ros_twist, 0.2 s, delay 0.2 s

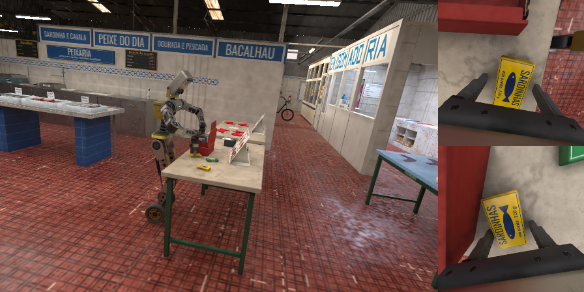R 330 -229 17, 0 0 -100, 43 -90 0, 74. L 324 191 18, 0 0 -100, -96 28 0, 95. Base. Camera 711 -2341 711, -7 96 -26, 99 10 10

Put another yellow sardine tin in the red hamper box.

right_twist: {linear: {x: 0.000, y: 0.000, z: 0.000}, angular: {x: 0.00, y: 0.00, z: 0.00}}
right_gripper: {position: 0.049}
left_twist: {linear: {x: 0.003, y: 0.000, z: 0.001}, angular: {x: 0.00, y: 0.00, z: 0.00}}
left_gripper: {position: 0.049}
cmd_vel: {linear: {x: 0.000, y: 0.000}, angular: {z: 0.00}}
